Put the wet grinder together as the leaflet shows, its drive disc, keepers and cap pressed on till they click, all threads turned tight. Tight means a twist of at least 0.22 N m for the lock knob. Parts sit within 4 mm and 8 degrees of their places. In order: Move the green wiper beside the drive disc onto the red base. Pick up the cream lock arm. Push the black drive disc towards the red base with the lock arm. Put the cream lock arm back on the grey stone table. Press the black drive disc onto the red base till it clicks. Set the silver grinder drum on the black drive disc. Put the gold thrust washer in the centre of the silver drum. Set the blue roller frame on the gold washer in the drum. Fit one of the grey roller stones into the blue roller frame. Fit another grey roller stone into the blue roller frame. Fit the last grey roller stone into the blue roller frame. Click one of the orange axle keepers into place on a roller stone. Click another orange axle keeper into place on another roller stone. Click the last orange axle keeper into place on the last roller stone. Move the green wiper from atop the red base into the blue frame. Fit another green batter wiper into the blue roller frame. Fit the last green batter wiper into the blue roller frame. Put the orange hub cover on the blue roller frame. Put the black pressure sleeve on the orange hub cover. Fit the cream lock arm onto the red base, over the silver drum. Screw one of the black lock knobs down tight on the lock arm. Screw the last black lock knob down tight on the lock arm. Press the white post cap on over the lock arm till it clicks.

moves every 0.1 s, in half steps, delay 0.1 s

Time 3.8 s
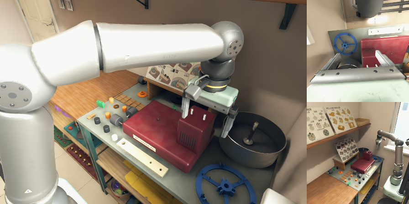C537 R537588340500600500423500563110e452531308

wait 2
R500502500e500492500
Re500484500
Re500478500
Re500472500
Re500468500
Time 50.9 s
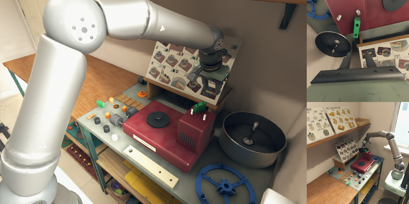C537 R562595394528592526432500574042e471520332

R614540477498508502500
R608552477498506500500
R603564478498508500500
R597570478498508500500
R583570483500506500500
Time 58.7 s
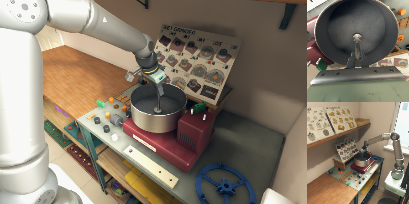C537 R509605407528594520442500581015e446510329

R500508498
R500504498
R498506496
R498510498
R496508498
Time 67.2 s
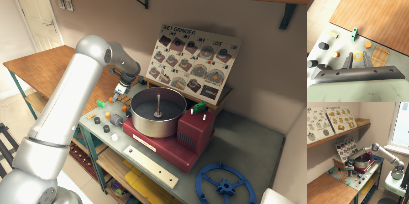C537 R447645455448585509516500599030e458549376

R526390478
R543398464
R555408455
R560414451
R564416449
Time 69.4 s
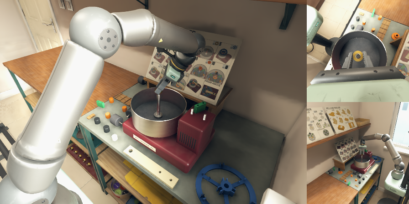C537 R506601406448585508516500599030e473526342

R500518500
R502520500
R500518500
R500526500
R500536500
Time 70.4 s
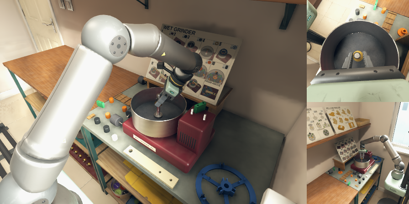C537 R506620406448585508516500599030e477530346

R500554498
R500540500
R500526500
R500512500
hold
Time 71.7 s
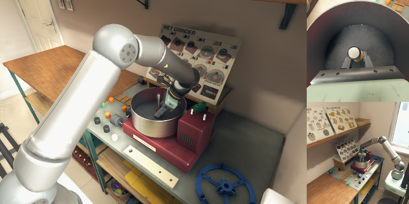C537 R506633406448585508516500599043e481535349

hold
R500494500
R500480500
R500458500
R500434500
R500416500
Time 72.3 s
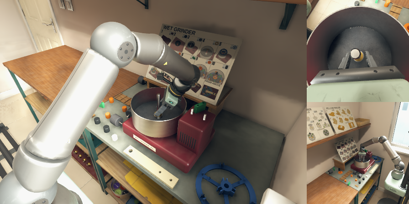C537 R506628406448585509516500599044e479533348

R500408500
R500410500
R500418500500498500500
R502436494500498498500
R510460475500498498500
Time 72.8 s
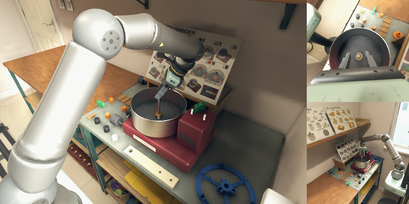C537 R507604406448585508516500599044e474526343

R520480448500496496497
R534492421501490490500
R542496400503486486500
R547498388501486484500
R549500384501486484500
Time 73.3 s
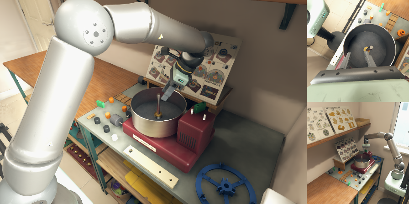C537 R513598389454589506509498600041e471520334

R549502384501486484500
R551506383501486486497
R557514389501486484500
R566528396499484484500
R573544408501484484500
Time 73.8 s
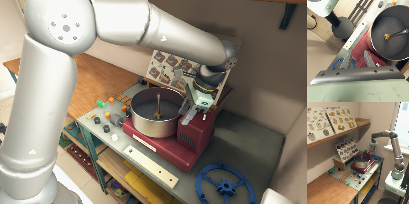C537 R528600357468595503495496600038e468515322

R578560421501484482497
R581572439501484482500
R583584459501486482500
R584594475501486484500
R581596487501486484500
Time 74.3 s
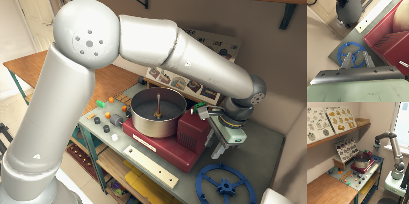C537 R549617337483598500480497598035e480521320

R582598495503488484500
R578596498503488484497
R570588498501490486500
R556570501501492488500
R538548501501494492500
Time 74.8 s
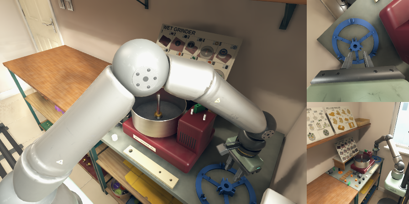C537 R571643335496600499468499595032e498536323

R522528502502496494500
R510512503
hold
hold
hold
hold
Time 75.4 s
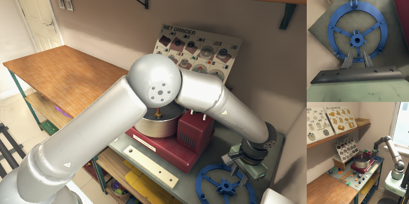C537 R577650335500600500464500593032e502541323

R500514502
R500528504500502500500
R500538504
R500542502
R500538500
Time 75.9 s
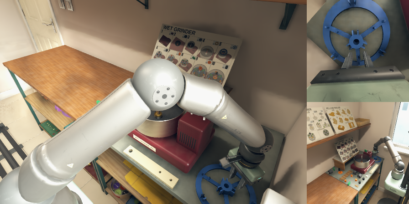C537 R576657335500600500465500594032e504544323

R500528500
R498514500
R500504500
hold
R500500500500500500468
hold
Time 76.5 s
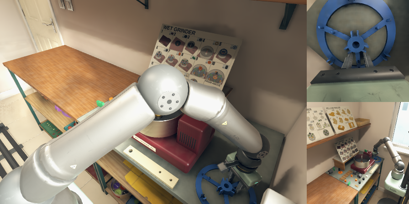C537 R576662335500600500465500594032e506547324

hold
hold
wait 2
R500482500
R500462500
R500434500
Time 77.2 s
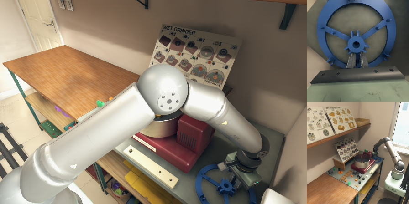C537 R576661335500600500465500594013e506546324

R500410500
R500390500
R500380500
R500376500
R498376500
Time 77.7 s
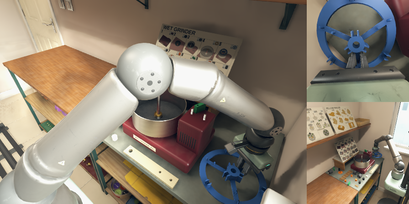C537 R577635335501600500465500594013e497535322

R493382507
R485392517
R467412543
R447434567
R433456586
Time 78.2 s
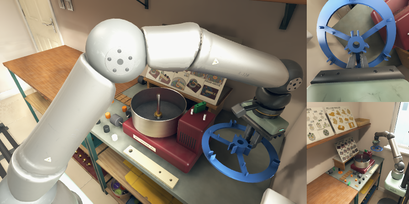C537 R573604340500600500465500594013e486525321

R427474592
R424488597
R422494599
R424498597
R424500597
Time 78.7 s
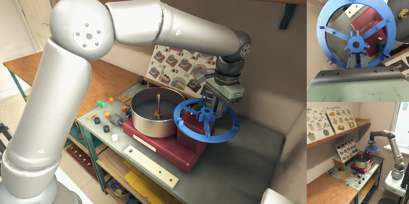C537 R552598365501600500465500594013e473519327

R424500597
R422500597
R422502599
R424504597
R433510586
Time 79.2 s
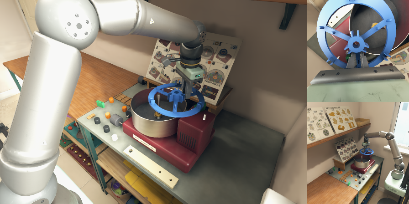C537 R531598393501600500465500594013e464518335

R444514571
R462518549
R478518526
R493512511
R498502502
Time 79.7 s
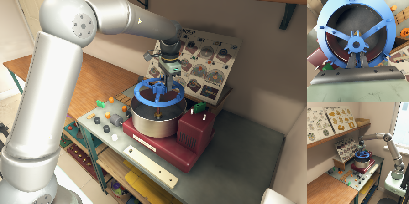C537 R518602409500600500465500594013e462520342

hold
hold
hold
R500508498
R500516496
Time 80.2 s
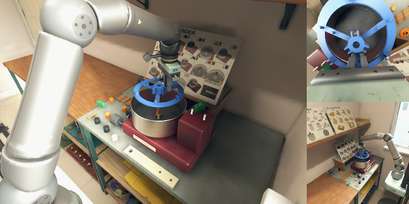C537 R517603410500600500465500594013e462520342

R500518498
R500516500
R500522500
R500534500
R500548500
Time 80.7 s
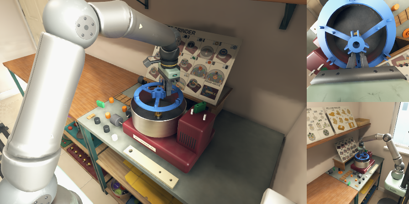C537 R517609409500600500465500594013e462521343

R500558498
R500560498
R500562500
R500558500
R498550500
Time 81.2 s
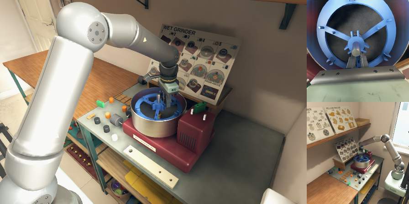C537 R517626409500600500465500594013e465524347

R498536500
R500524500
R500510500
hold
hold
R500502500500500500511
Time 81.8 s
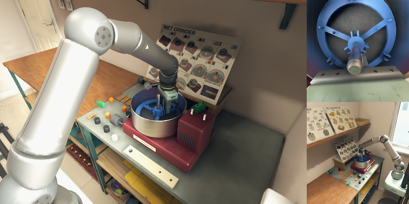C537 R517633409500600500465500594013e468527350

hold
hold
hold
R500492500
R500478500
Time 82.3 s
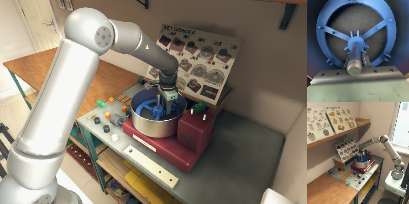C537 R517633409500600500465500594024e468527350

R500458500
R500438500
R500424500
R500412500
R500412498
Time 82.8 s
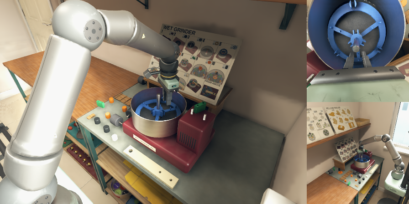C537 R517617409500600500465500594024e464523346

R500418500
R500436500
R500456500
R500476500
R500492500
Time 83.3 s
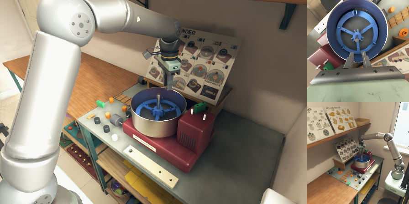C537 R517599409500600500465500594024e461519341

hold
R500500500
hold
B500503500
B500513500
B500527500
B500541500
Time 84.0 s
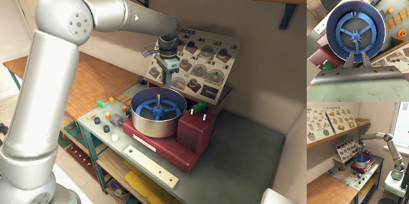C537 R516599410500600500465500594024e459519343

B500551499
B500557499
B500559500
B500557500
B500552499
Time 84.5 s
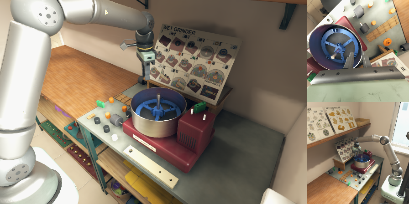C537 R491599430500600500465500594024e438519360

B500543499
B500532500
B500519500
hold
hold
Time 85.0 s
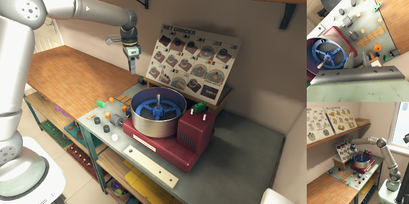C537 R477599442500600500466500594024e421519374

hold
hold
hold
hold
R493512493500510500503
R485526485500520500510
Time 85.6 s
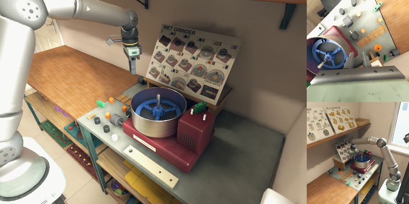C537 R478599441500600500466500594024e421519374

R472548474500534500500
R463570467500546500510
R454588458500556500500
R450596454500562500509
R450598452500564500500
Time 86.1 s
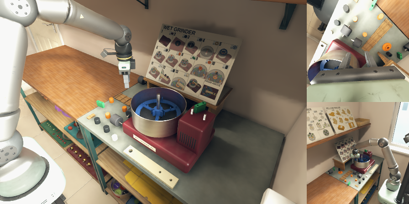C537 R469615434500600500502500600044e417517372

R450596454500562500507
R454590458500558500500
R461576463500550500503
R472554472500536500500
R480534482500522500500
